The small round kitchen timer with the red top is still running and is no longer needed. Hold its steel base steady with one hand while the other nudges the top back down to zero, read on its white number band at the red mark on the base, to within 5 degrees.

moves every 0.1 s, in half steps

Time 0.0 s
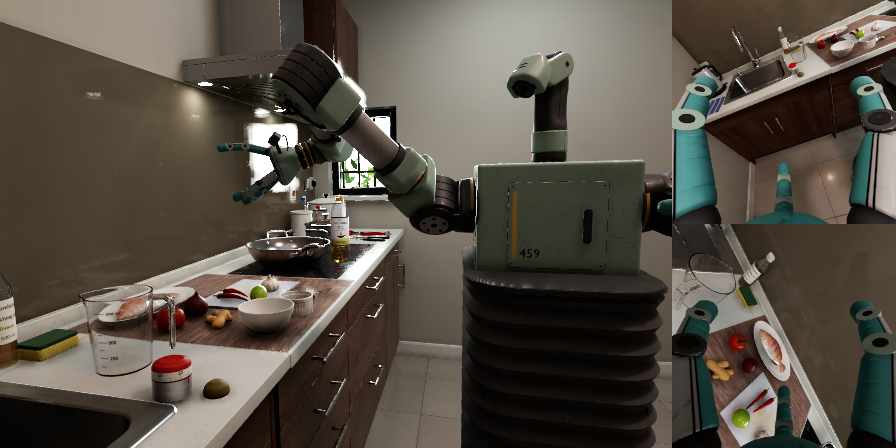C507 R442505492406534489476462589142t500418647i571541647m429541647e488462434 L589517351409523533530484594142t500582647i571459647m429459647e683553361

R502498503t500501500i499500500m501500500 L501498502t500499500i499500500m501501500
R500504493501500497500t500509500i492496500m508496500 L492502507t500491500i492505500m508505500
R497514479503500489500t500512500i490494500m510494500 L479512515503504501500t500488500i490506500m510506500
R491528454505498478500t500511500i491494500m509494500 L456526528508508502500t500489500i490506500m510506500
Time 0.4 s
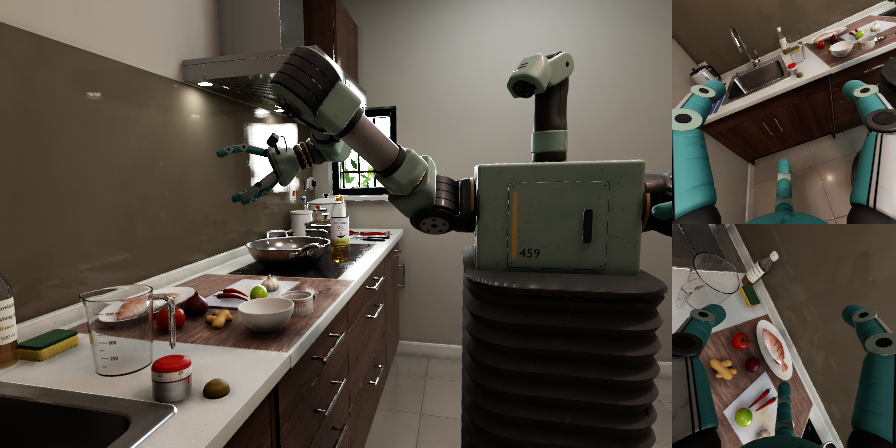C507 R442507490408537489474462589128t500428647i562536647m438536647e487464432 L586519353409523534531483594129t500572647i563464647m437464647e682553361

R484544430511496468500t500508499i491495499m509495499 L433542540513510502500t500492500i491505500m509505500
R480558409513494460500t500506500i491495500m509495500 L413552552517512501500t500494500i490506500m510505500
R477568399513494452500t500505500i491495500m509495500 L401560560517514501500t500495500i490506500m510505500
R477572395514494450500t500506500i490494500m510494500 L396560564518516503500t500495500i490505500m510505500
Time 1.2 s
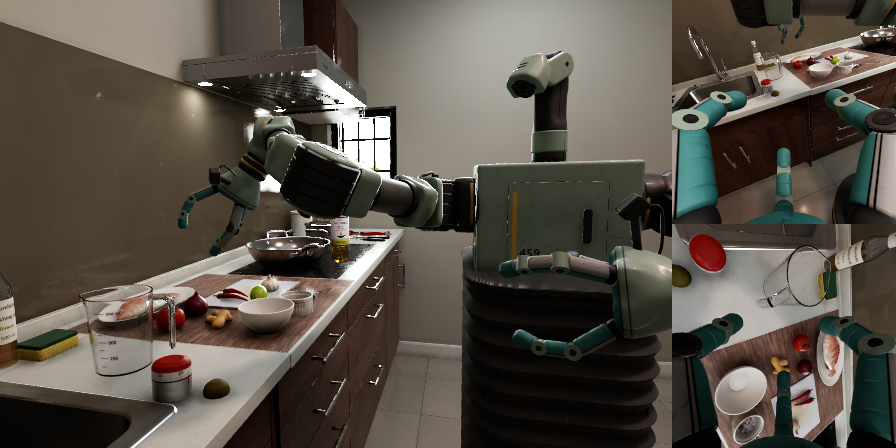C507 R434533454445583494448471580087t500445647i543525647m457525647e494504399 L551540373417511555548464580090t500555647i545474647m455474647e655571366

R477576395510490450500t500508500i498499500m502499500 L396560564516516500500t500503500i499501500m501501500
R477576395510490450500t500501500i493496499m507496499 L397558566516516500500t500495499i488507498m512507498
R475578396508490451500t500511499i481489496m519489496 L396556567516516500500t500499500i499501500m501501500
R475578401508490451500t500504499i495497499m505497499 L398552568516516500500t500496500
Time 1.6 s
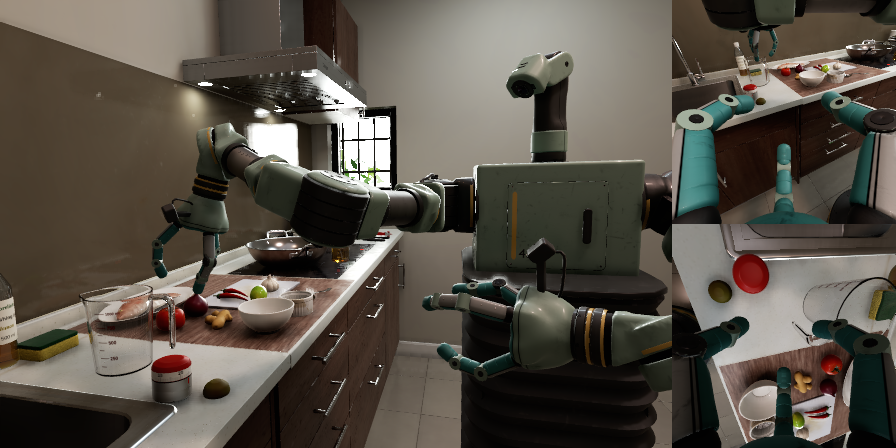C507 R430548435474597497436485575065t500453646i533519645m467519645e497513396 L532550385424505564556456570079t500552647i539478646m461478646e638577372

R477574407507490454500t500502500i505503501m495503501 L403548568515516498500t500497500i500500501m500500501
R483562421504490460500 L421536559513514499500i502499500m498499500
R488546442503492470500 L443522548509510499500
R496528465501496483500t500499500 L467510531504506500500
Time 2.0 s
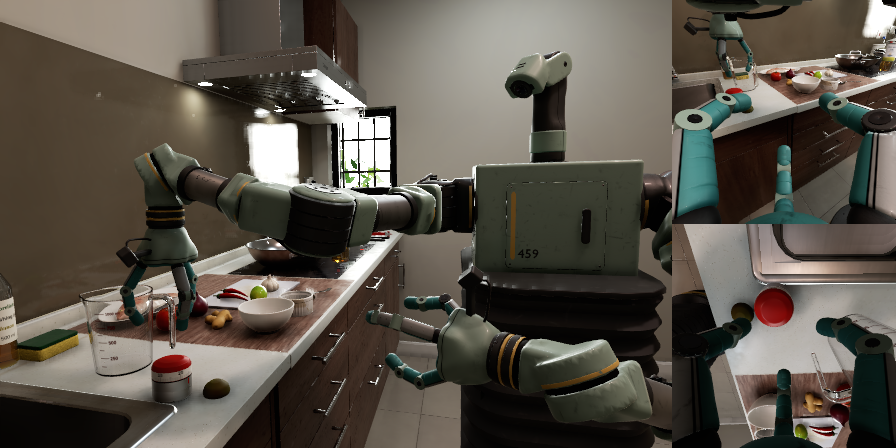C507 R427559422496600500430498572078t500453647i540523647m460523647e493517398 L519557395429500570561451562080t500550647i541477647m459476647e623578379

hold
R502498496499500498500 L499498505i501499500
R503494501
hold
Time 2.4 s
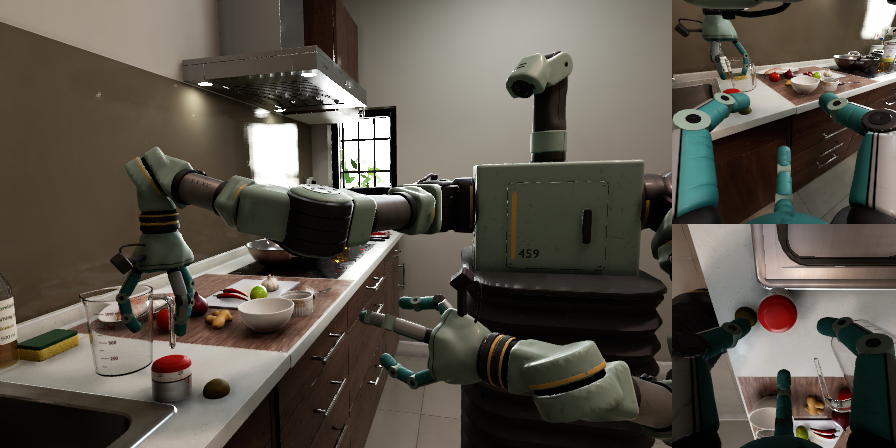C507 R427561420500600500430500571079t500452647i541524647m459524647e492518399 L517557396430500571562450561082t500550647i542476647m458476647e621578380

hold
hold
hold
R505494504 L505494501
hold
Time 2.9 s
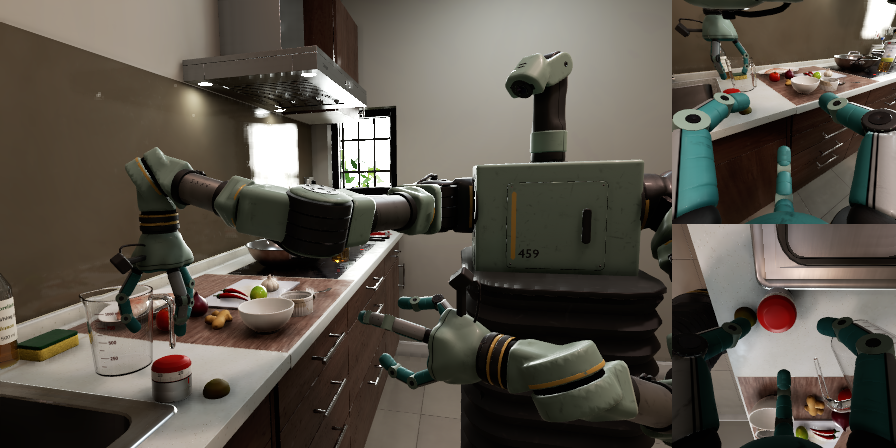C507 R427561420500600500430500571079t500452647i541524647m459524647e492518399 L517557396430500571562450561082t500550647i542475647m458476647e621578380

L505494501
hold
hold
hold
R507508496 L508500498
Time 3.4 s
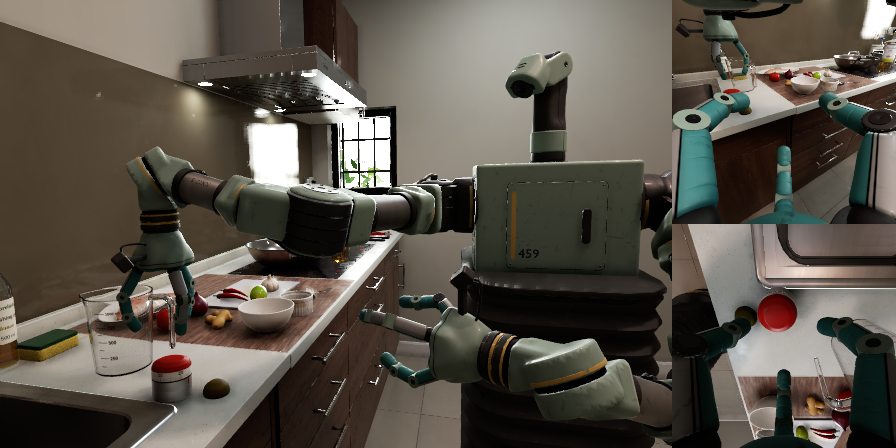C507 R427561420500600500430500571079t500452647i541524647m459524647e492517399 L517557396430500571562450561082t500550647i542475647m458476647e621578379

R510524489 L512504493
R514542485 L518510487
R512552486e514548492 L521512485e508506502
R509556492 L520514483e510506501
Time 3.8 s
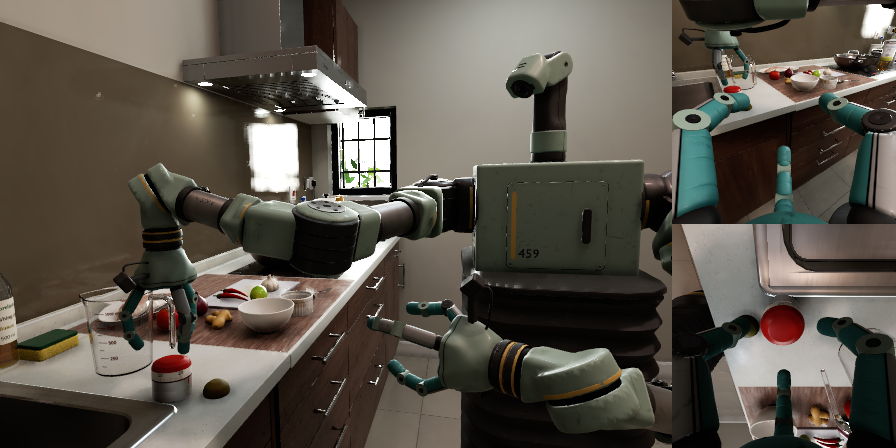C507 R429569417500600500430500571079t500452647i541524647m459524647e494523397 L520559394430500571562450561082t500550647i542475647m458476647e623578379

R506554499498500501500 L520512486
R504548502 L518510487
R503540501 L515508491
R503526501 L512506493
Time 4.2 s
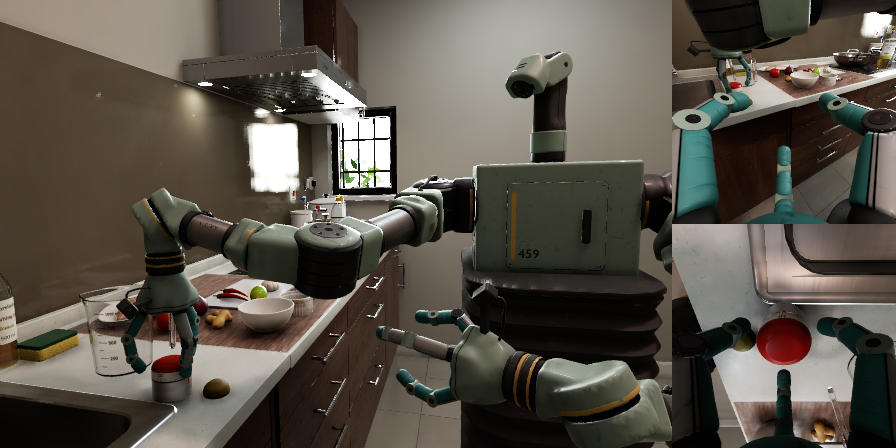C507 R429578417500600500430500571079t500452647i541524647m459524647e496531398 L522561391430500571562450561082t500550647i542475647m458476647e625579379

R503516501 L507502496
L504500500
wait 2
L504496502
hold
Rt500505500i496497500m504498500
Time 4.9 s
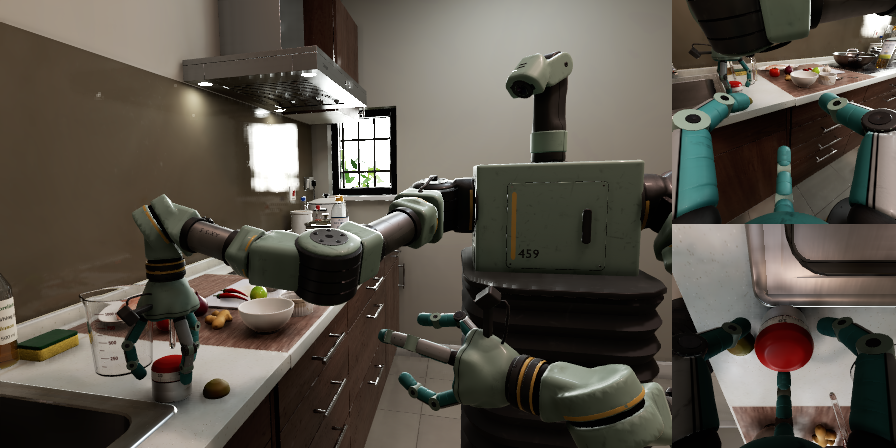C507 R429579417500600500430500571079t500452647i541524647m459524647e496534398 L523562391430500571562450561082t500550647i542475647m458476647e626579379

hold
Rt500505500i496498500m504497500
Rt500505500i495498500m504497500
Rt500505500i495498500m505497500
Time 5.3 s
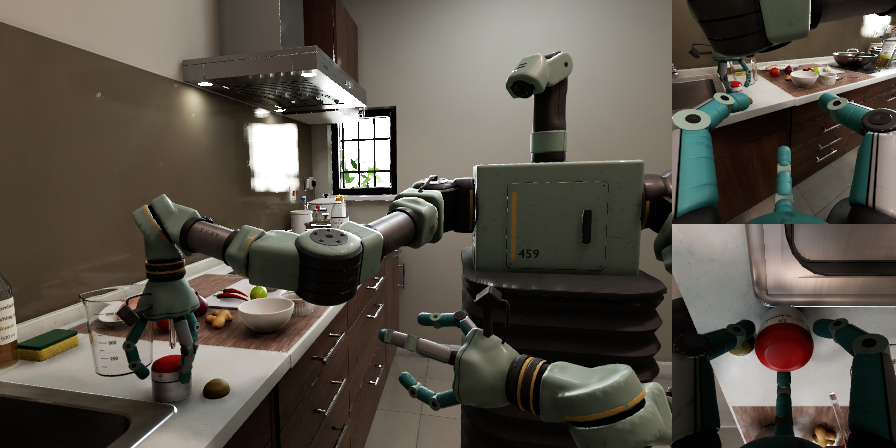C507 R429579417500600500430500571069t500458647i537521647m463521647e496534398 L523562391430500571562450561082t500550647i542475647m458476647e626579379

Rt500505500i495497500
Rt500505500i495497500m505498500
Rt500505500i495497500m505497500
Rt500499500i500500499m505497500
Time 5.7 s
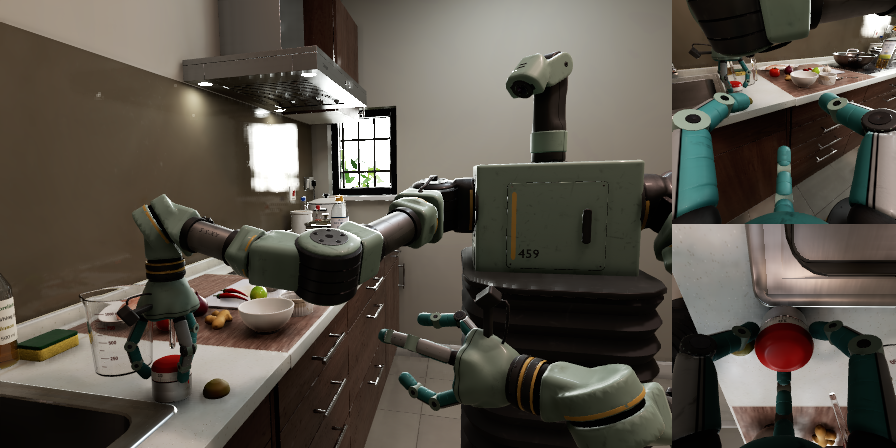C507 R429579417500600500430500571059t500462647i533520647m468519647e496534398 L523562391430500571562450561082t500550647i542475647m458476647e626579379

Rt500499500m505497500
Rt500506499i492495498m507496498
Rt500517495i480488493m518490492
Rt500526491i470482487m528484486
Rt500526490i468482485m530483484
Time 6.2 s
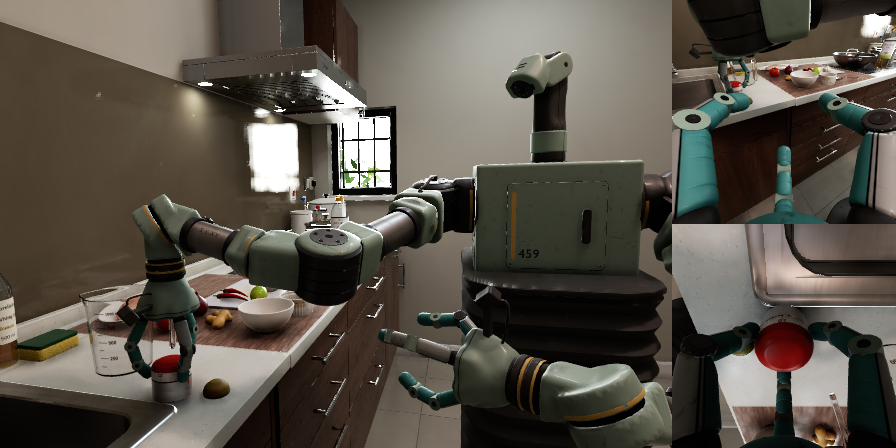C507 R429579417500600500430500571056t500463647i532519646m471517646e496534398 L523562391430500571562450561082t500550647i542475647m458476647e626579379

Rm529483485
hold
hold
R504492502
R503488501
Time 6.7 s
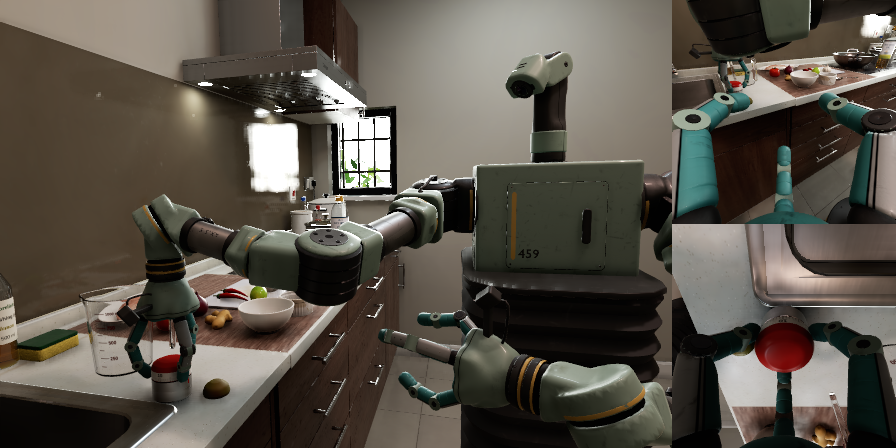C507 R429579417500600500430500571055t500464646i531519646m471517646e496534398 L523562391430500571562450561082t500550647i542475647m458476647e626579379

R503480501
R503470501
R502462503
R502464503
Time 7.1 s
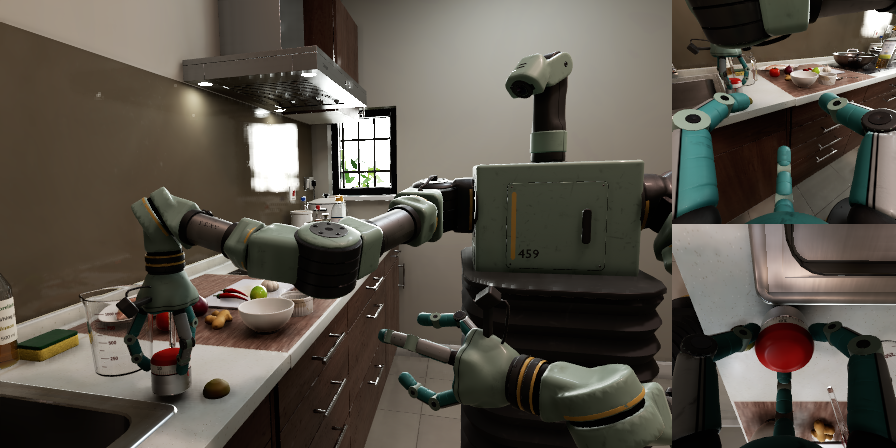C507 R429576417500600500430500571055t500464646i531519646m471517646e495530397 L523562391430500571562450561082t500550647i542475647m458476647e626579379

hold
R503488501
R503494501
hold
hold
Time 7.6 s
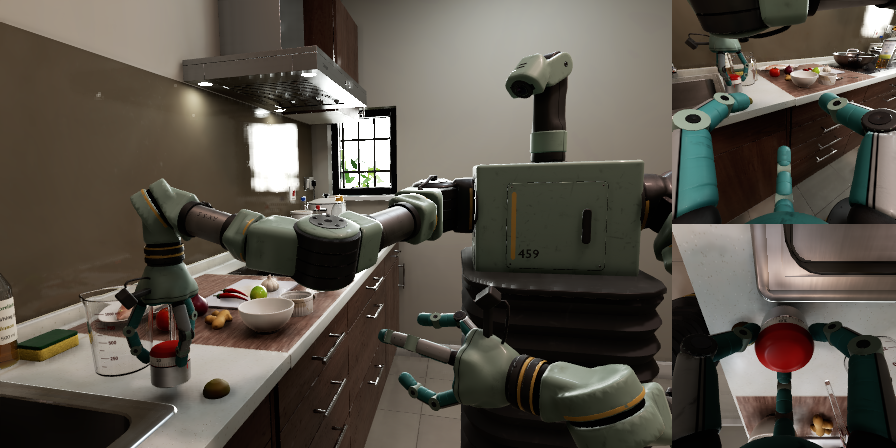C507 R429573417500600500430500571055t500464646i531519646m471517646e495528397 L523562391430500571562450561082t500550647i542475647m458476647e626579379

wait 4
R507482503 L500496504
R510468505499500498500 L495492508
R518448510488500488500 L491488512
R525436515477498477500 L487486517
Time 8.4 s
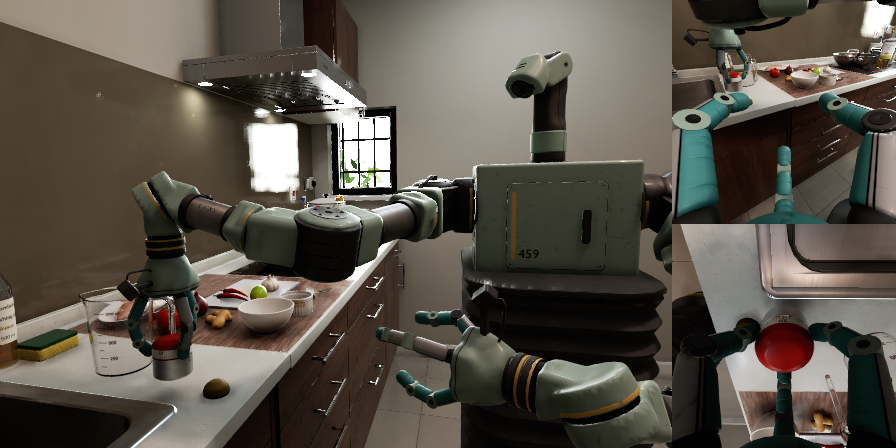C507 R430570417501600499430501571055t500464646i531519646m471517646e495524397 L522561391430500571562450561082t500550647i542475647m458476647e625579379

R543430521462500464500 L485484521
R560432522455500457500 L482482525
R577444524452500452500 L481482523502500499500
R587456520452500452500 L483484522
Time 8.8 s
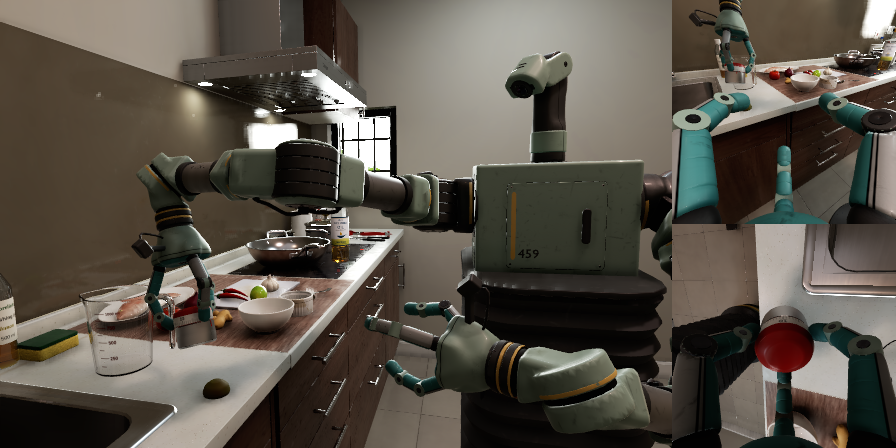C507 R440558421526593473435537566055t500464646i531519646m471517646e488499406 L518559395430500571562450561082t500550647i542475647m458476647e622578380

R595472518452500452500e467398581 L488488514
R599482513452500452500 L491490512
R602490511451498450500 L487492517
R606498509450498451500 L479494527
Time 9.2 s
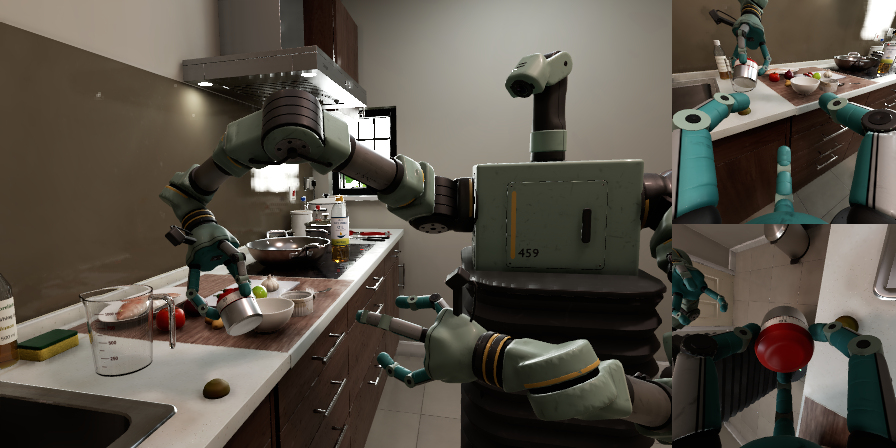C507 R458554422551569449451572549055t500464646i531519646m471517646e483482420 L515557398430500571561449561082t500550647i542475647m458476647e620578381

R608504505450500451500 L471498534
R610512501452500452500 L466498537
R614516495454500451500e450526576 L467498538
R613520490455500452500 L470496536
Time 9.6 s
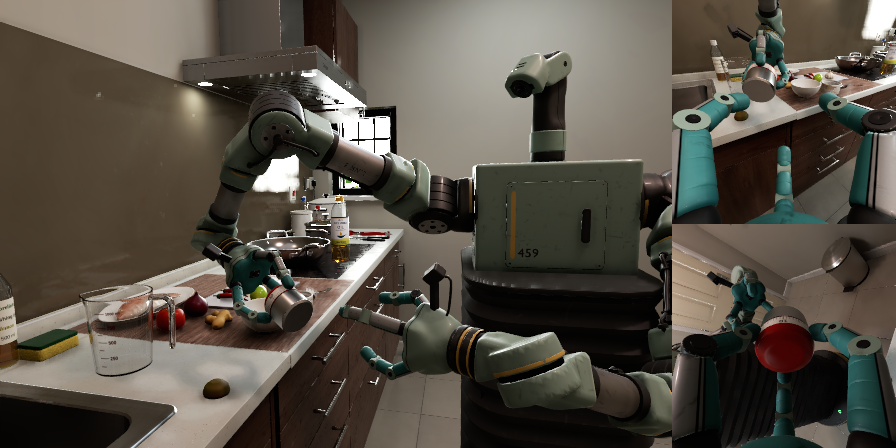C507 R475555422565538434473593527055t500464646i531520646m471517646e475481435 L510557403430500571561449560082t500550647i542475647m458476647e614578384

R605518484458500457500 L476496531
R591516480465500465500 L481496523
R568508478478500478500 L489498516
R547504481 L495498510
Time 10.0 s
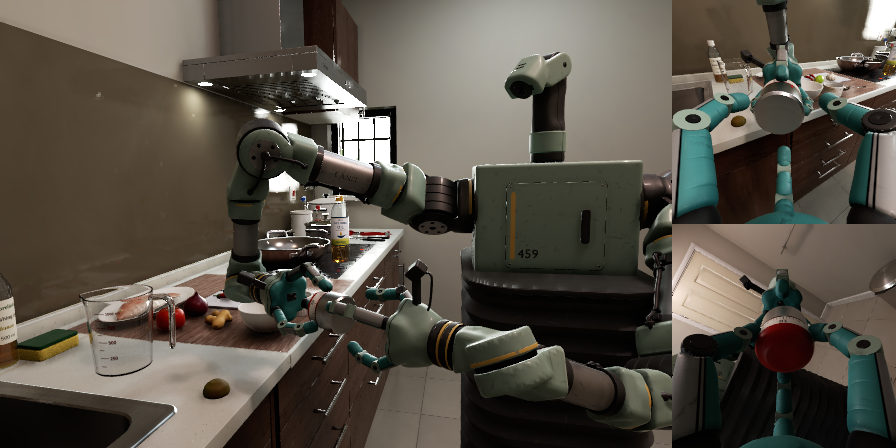C507 R493557419570503429498600502055t500464646i531520646m471517646e468490442 L505557408430500571562449560082t500550647i542475647m458476647e611578386

R526498489
R514496496
hold
Ri469480485m528482486
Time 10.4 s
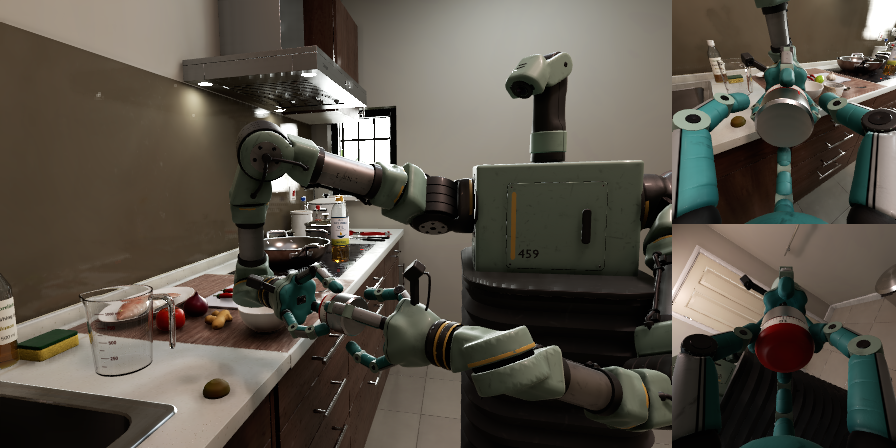C507 R498557417570500429500600500055t500464646i531520646m471517646e468490440 L504557409430500571561449561082t500550647i542475647m458476647e611578386

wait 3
Lt500495500i496503500m504502500
hold
Lt500495500m504502500
Lt500495500i496502500m504503500
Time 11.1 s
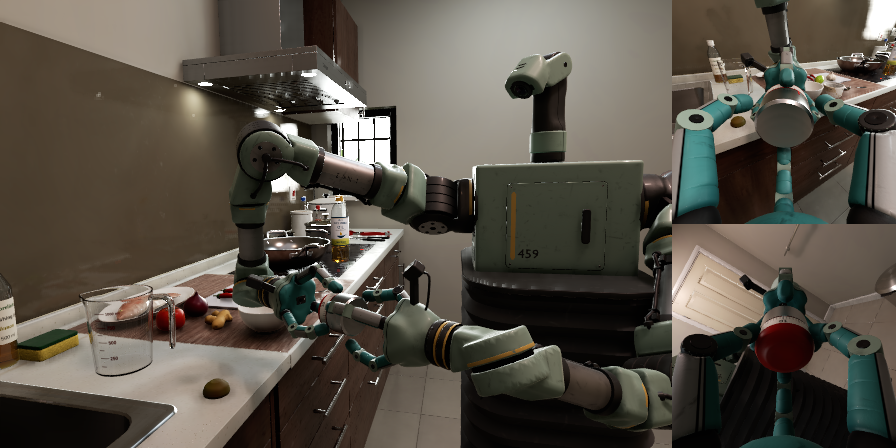C507 R497557417570500429500600500055t500464646i531519646m471517646e468490440 L504557409430500571561449560075t500545647i540478647m461477647e611578386

Lt500495500i495502500m504503500
Lt500495500i495502500m504503500
Lt500495500i495502500m505502500
Lt500495500i496503500m505502500
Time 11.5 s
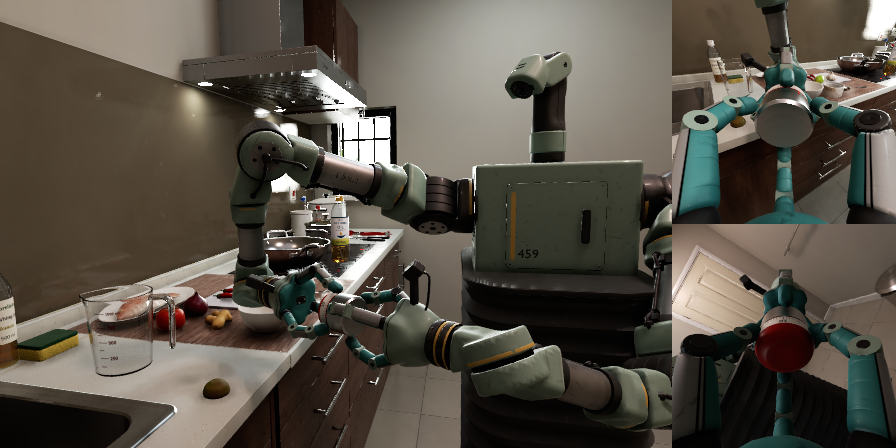C507 R497557417570500429500600500055t500464646i531519646m471517646e468490440 L504557409430500571561449560063t500539647i534480647m466480647e611578386

Lt500495500i496503500m505502500
Lt500501500i500501500m505503500
Lt500499500i499501500m501501500
Lt500489497i487508496m512507496
Lt500479493i476514490m522513490
Lt500473490i469518485m530517485
R503498501496500505500
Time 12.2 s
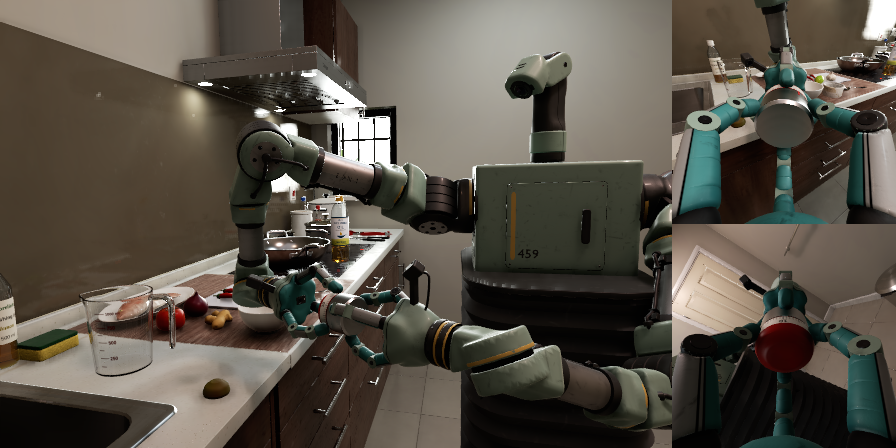C507 R497557417570500429500600500055t500464646i531519646m471517646e468490440 L504557409430500571561449560055t500536646i531481646m470483646e610578386

R501498502487500513500 Lt500475491
R501498502472500526500
R502496503456500543500e489492539 Lm528518486
R502496503445500556500m529485486
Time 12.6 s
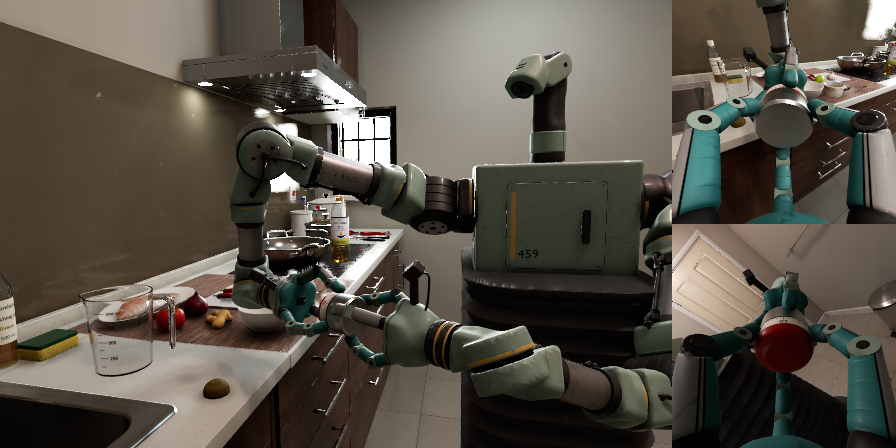C507 R497558416570499429486598485055t500464646i530520646m470516646e467490444 L504557409430500571562450561055t500536646i532482646m471482646e610578386

R502496503436500564500
R503498501433500568500e488494561
R503498501432500569500i471479484m530484486
R501496502432500569500 Lm526519487
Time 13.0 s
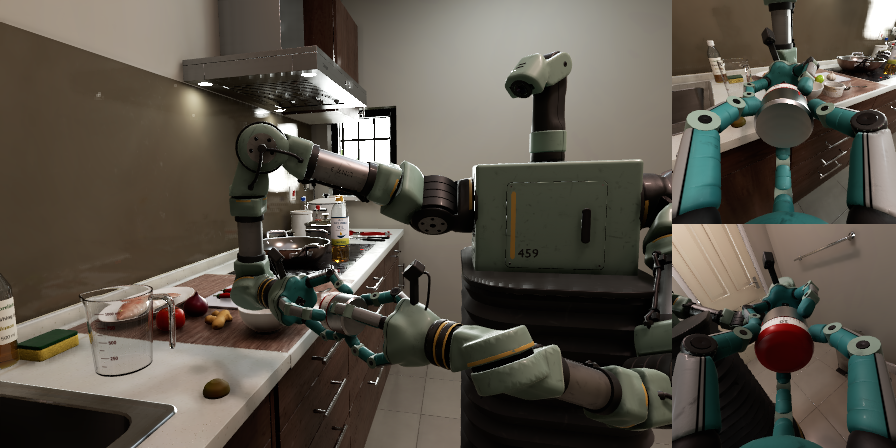C507 R497558416570500429454576454055t500464646i530520646m470517646e465488454 L504557409430500571562450561055t500536646i532482646m472482646e611578386

R501496502432498569500
R501496502430498570500m530485487
R501496502430498570500e492508568
R502496503430500570500
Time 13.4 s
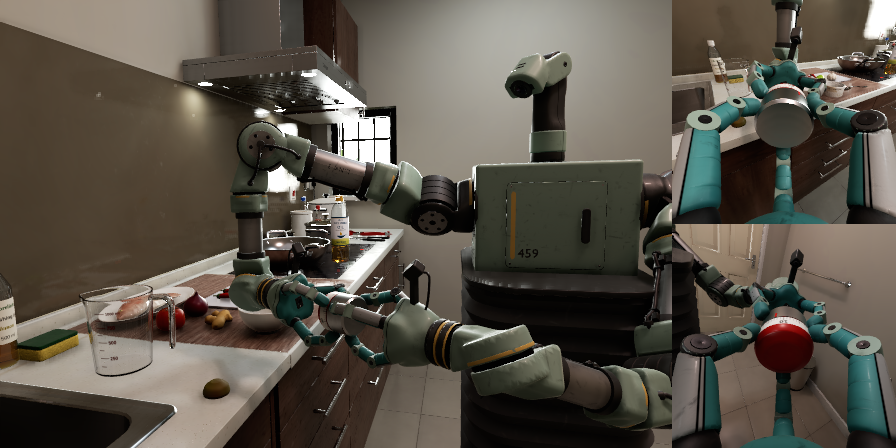C507 R497558416571500429430519431055t500464646i530520646m470516646e464488465 L504557409430500571561450561055t500536646i532483646m471482646e611578386

R502496503432500569500i472478485m531486486
R504496502432498569500
R503496501432498569500e497512530
R503496501433498568500e498508513
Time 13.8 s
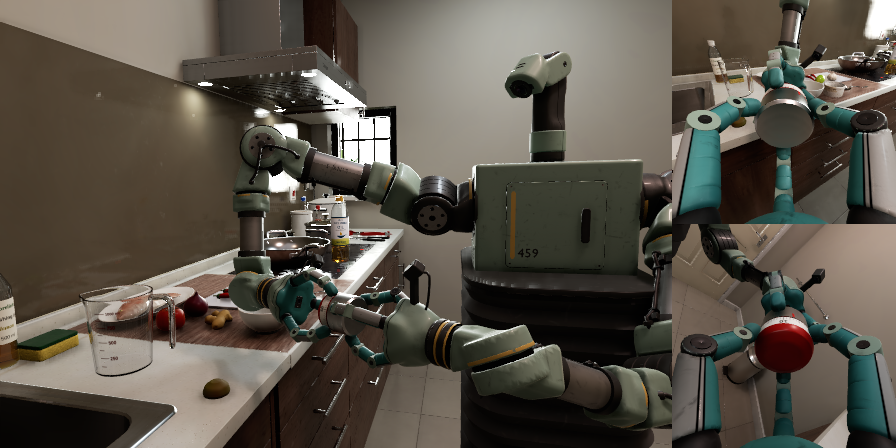C507 R497558416570500429435459436054t500464646i530520646m470517646e464489475 L504557409429500571561450561055t500537646i531483646m471483646e611578386

R502496503436498564500e499504498
R502494503443498557500 Li470516487m526519487
R502494503457498545500e499504503
R504496502473498528500
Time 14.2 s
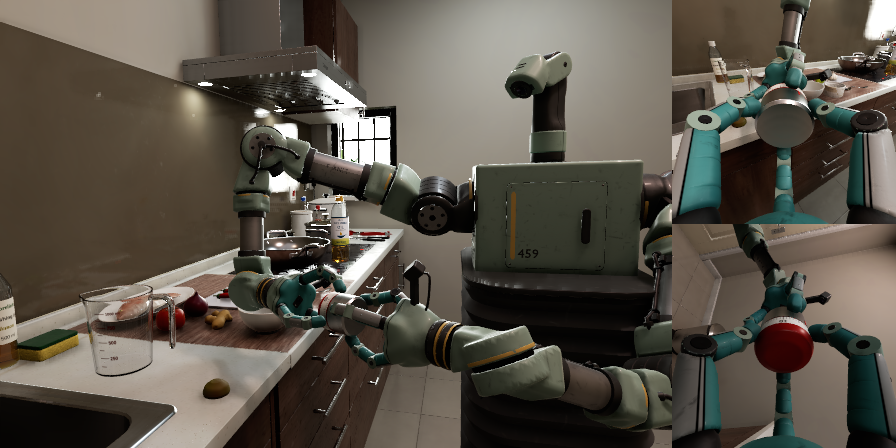C507 R497557416570500429457420458054t500464646i530520646m470517646e464489476 L504557409429500571561450561055t500537646i531482646m471483646e611578386

R505496504486496515500e499502494
hold
hold
R502498503500498500500
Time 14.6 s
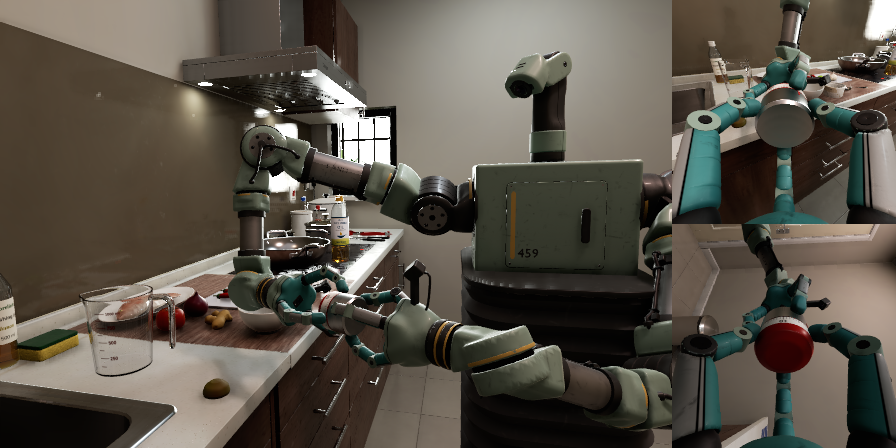C507 R497557416570500429462415463054t500464646i530520646m470517646e464489475 L504557409429500571561450561055t500537646i531482646m470483646e611578387

hold
Ri472477485m531487487
Lt500487496i485509495m514510494
R504496502 Lt500501500i500501500m501500500
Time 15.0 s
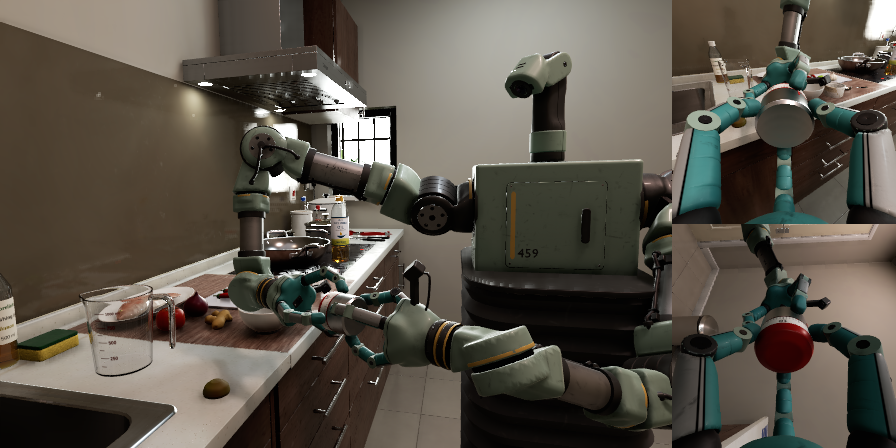C507 R497557416570500429462415463054t500464646i531519646m471517646e464489475 L504557409429500571561450561055t500537646i531482646m470483646e611578387

Lt500501500i501499500m499499500
L503496501t500502500i502498500m498499500
R500496504 L504496500t500502500i503497500m497499500
R497496507 L509496495t500507500i507496501m492495500
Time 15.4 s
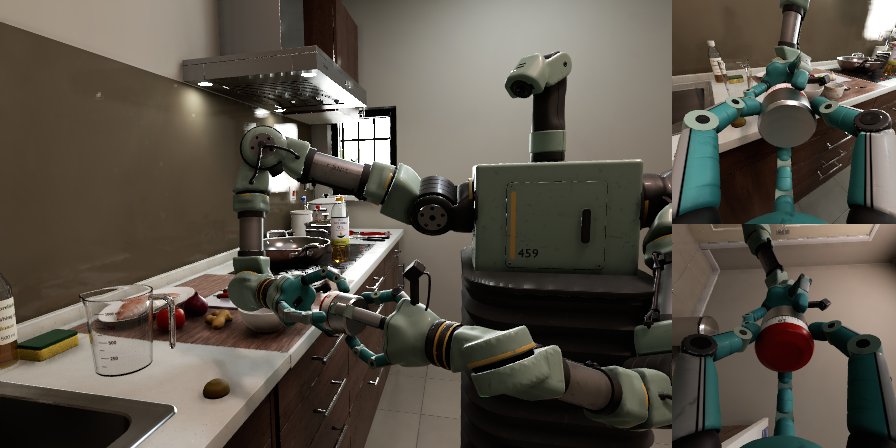C507 R497557416571500429462416462055t500464646i532518646m472518646e464489475 L504557409430500571561449561061t500540647i533481646m468482646e611578386

R492496510t499525491i469479484m528484487 L518498487t500516500i514492501m483490500
R489494509e499502494 L531498474t500524500i520489501m479488500
R475492513506500506500e506482475 L543498463t500524500i523486500m477487500
R453486519516500516500e517452459 L551496453t500525499i524486499m477487499
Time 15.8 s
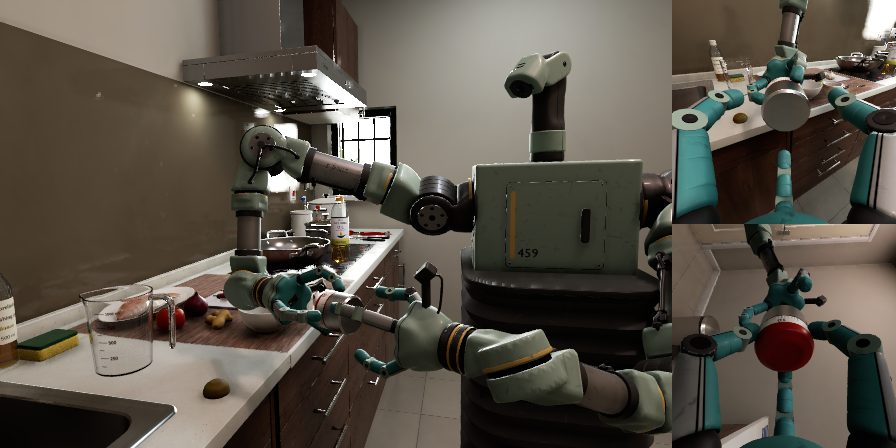C507 R494557418571501430463416461054t500464646i532517646m472518646e464488474 L509557405430500571561449561107t500564647i552470648m447470647e614578384

R427480523529500529500 L555498448t500516500i519489499m482489499
R408474522537500538500t499525491i468481484m527484487 L555496448
R398474517544500546500 L549496454t500505500m495497500
R393474513547500547500 L541496464t500504499
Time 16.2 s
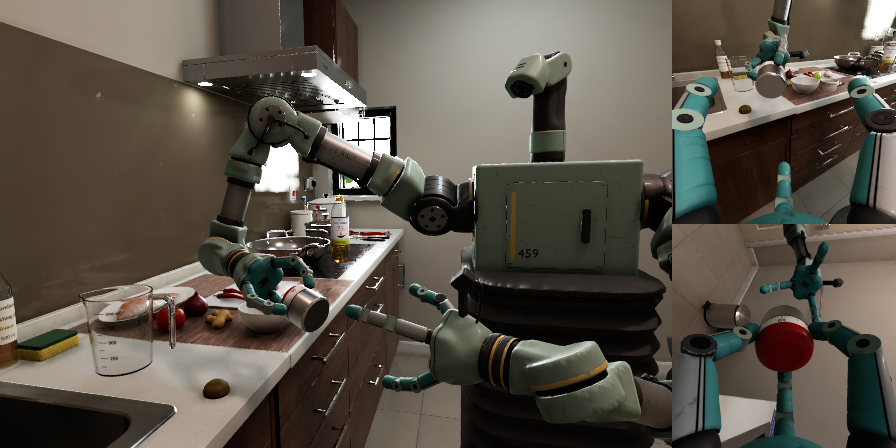C507 R481555421569526432478418447054t500464646i532518646m472517646e471473464 L517557396430500571561449561142t500580647i570459646m430459646e622577379

R394480505548500548500 L530496475t500502499
R396484502548500548500 L519498484
R400492497548500548500e539482406 L512498493e498502501
R403498493548500548500 Le495502503
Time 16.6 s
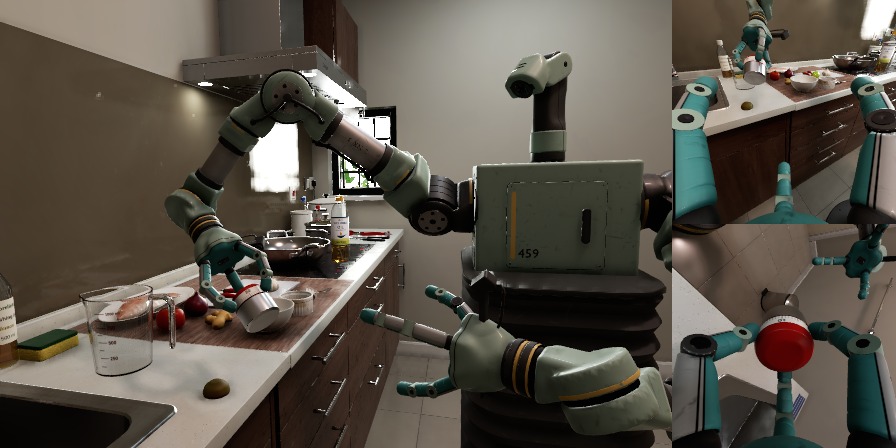C507 R459553422553568448503438422054t500464646i532518646m472517646e480465447 L522557391430500571561449561142t500582646i571459646m429459647e625577377

R408508490546502549500
R411516488546500549500 L502496503
R416528485548500548500
R422542484548500548500
